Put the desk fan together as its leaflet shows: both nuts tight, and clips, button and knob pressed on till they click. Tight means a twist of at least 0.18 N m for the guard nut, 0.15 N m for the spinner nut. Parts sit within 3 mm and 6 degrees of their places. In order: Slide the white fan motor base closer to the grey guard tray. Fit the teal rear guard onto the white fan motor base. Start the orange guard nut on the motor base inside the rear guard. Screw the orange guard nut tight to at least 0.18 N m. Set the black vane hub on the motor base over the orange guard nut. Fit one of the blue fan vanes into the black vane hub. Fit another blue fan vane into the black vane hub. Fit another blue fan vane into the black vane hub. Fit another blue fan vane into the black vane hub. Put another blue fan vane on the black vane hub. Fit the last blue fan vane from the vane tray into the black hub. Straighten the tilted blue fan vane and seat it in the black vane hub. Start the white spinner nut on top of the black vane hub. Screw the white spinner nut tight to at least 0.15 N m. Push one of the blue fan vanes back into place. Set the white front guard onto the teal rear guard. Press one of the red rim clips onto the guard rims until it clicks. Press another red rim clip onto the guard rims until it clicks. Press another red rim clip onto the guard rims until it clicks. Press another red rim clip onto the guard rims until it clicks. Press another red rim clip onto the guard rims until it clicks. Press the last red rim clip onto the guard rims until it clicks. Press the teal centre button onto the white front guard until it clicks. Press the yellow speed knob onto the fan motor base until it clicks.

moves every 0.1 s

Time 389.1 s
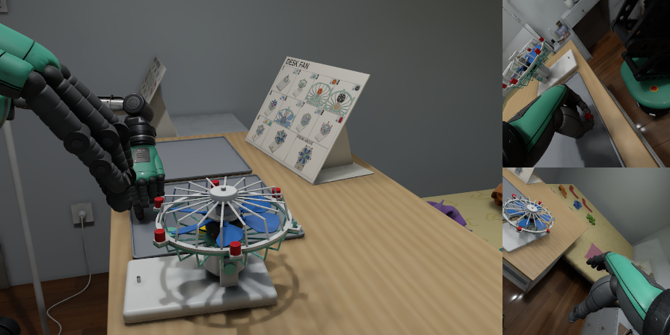C519 R463528318500600500591500540096t515488623i521606624m504606625r487607622l472604602e395526252 L441604469500600499476501597002t515466624i516442625m506456568r491460560l479460555e357549501

L500499500
L500495500m500500497r500499497l500500498
L500488500500499501500
L500476500500493501500m500500497r499499498l500500498
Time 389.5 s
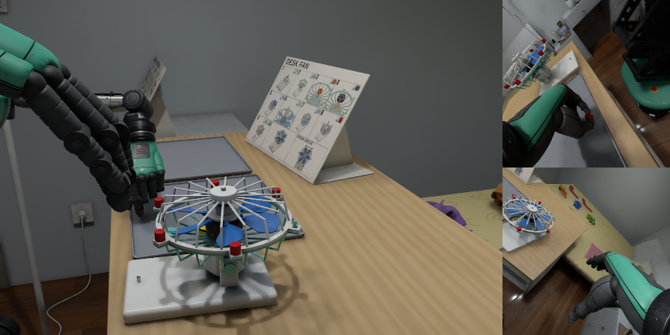C519 R463528318500600500591500540096t515488623i521606624m504606625r487607622l472604602e395526252 L442600469500600499474501597002t515466624i516442625m506456565r491459558l479460553e357549501

L500464500500487500500e489504495
L499451500500477500500e484509491
L501441499500469500500t502489497m500499499r500499499l500499499e485506492
L507438494501462501500e493502497
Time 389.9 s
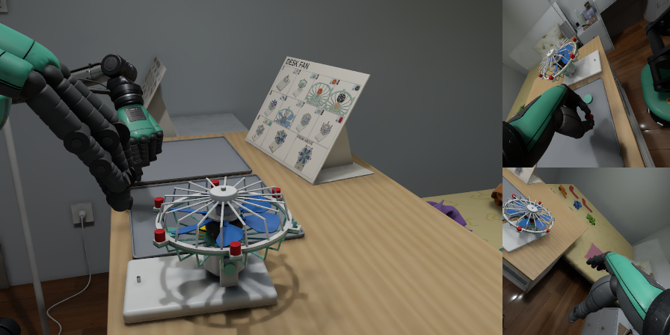C519 R463528318500600500591500540096t515488623i521606624m504606625r487607622l472604602e396526252 L442579469500600499442501581002t515466624i516442625m506456563r490458556l479459551e351552499

L514442487501458501500
L528453477500457500500
L539468467500457500500
L547482460500459500500
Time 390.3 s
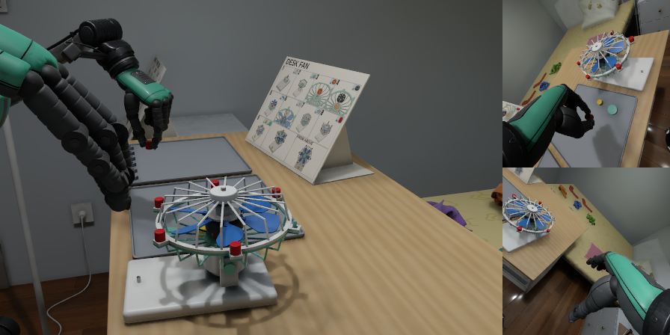C519 R462528318500600500591500540096t515488623i521606624m504606625r487607622l472604602e395526252 L454561459499600499406499533002t515466624i516442625m506455563r490458556l478459551e359544503

L549491457500462500500
L550495456500464500500
L550495456500464500500
Re500500499 L551495456500464499500e596455475
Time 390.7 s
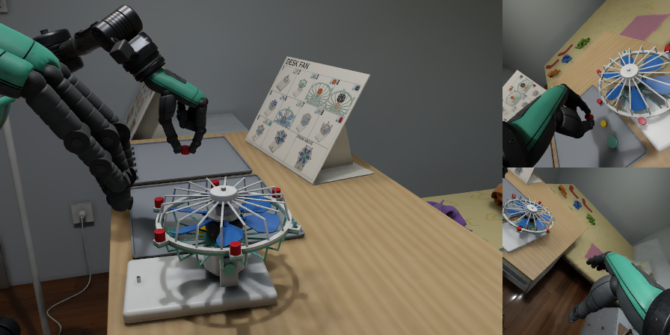C519 R463528318500600500591500540096t515488623i521606624m504606625r487607622l472604602e396526252 L474559441497600497402497482002t515466624i516442625m506455563r490458556l478459551e394526505

L551496456500464499500e590456460
L550496456501464500500e585463445
L550496456501464500500e576474436
L550496456501464500500e566482428
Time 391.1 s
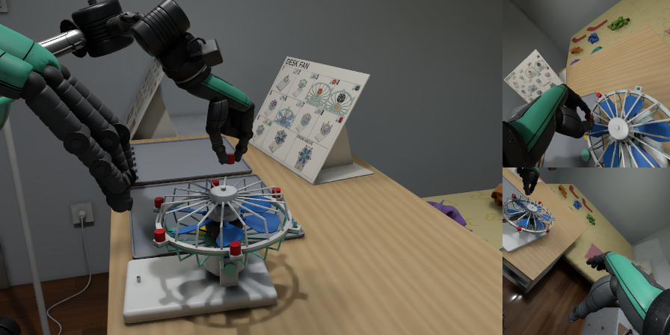C519 R463528318500600500591500540096t515488623i521606624m504606625r487607622l472604602e396526252 L495557423498600497424496436002t515466624i516442625m506455563r490458556l478459551e428511484

L549497458501464500500e554486422
L545497460500467500500e541487420
L541500464500469499500t503489497r500499500l500499500e529492422
L533509471500469499500e520500427
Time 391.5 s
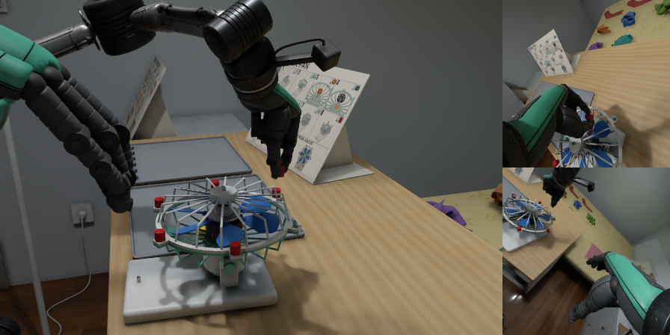C519 R463528317500600500591500540096t515488623i521606624m504606625r487607622l472604602e396526252 L513556406499600496462496408002t516466624i516442625m506455563r490457556l478458551e446506452

L522528481500467499500e516516440
L511537491500473499500e513524459
L504533498501484499500
L501518500500493499500
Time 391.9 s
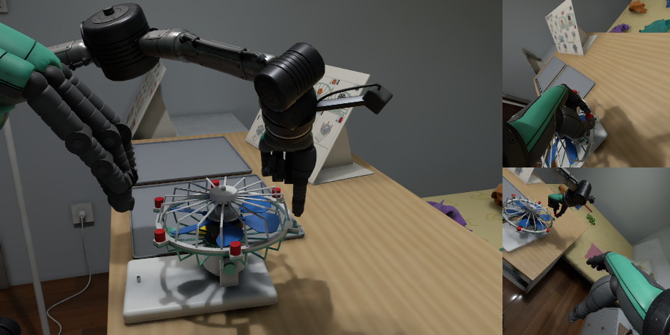C519 R463528317500600500591500540096t515488623i521606624m504606625r487607622l472604602e396526252 L517569403501600497493497400002t517466624i516442625m506455563r490457556l478458551e450514433

L499508501
hold
L500500500
hold
L500500500500501501500
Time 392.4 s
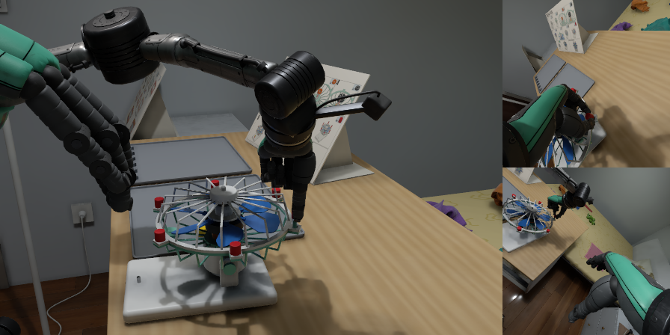C519 R463528317500600500591500540096t515488623i521606624m504606625r487607622l472604602e396526252 L517570403501600497494497400002t517466624i516442625m506455563r490457556l478458551e451515433

L499500500501501503500
L499501500
L500502500
L500502501
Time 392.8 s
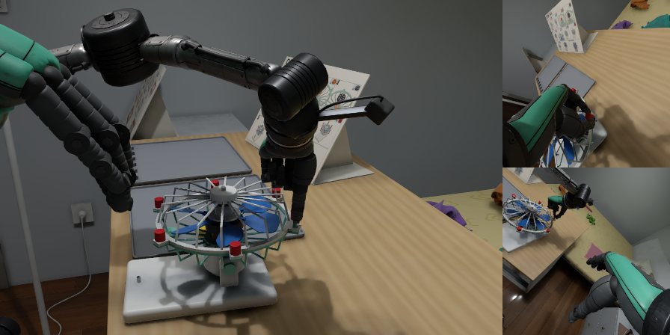C519 R463528317500600500591500540096t515488623i521606624m504606625r487607622l472604602e396526252 L517570403498600497493497400002t517466624i516442625m506455563r490457556l478458551e451516432

L500502501
L500502501
hold
L499501500
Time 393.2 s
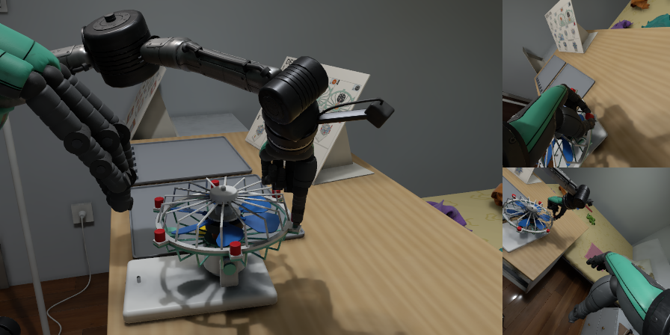C519 R463528318500600500591500540096t515488623i521606624m504606625r487607622l472604602e396526252 L517571403498600497493497400002t517466624i516442625m506455563r490457556l478458551e451516432

L499502500
L500503500
L500503500
L500503500
